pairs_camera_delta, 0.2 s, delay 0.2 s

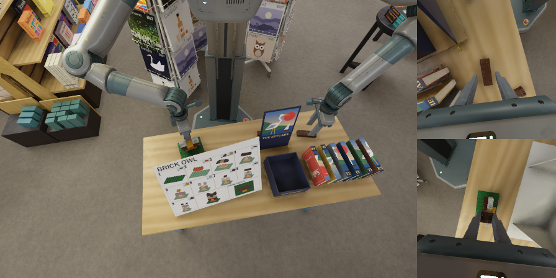R -104 -19 886, 5 46 89, 30 84 -45, 31. L 522 -54 950, 6 46 88, 10 -88 46, 52. Base. Camera 910, -5 -46 -88

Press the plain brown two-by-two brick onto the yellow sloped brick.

R: position x=+0 y=+3 z=+4 rotation rx=-1.1 ry=-1.8 rz=+0.4 grip=-30 | L: position x=+0 y=+0 z=+0 | base forward=+0 left=+0 turn_left=+0.0
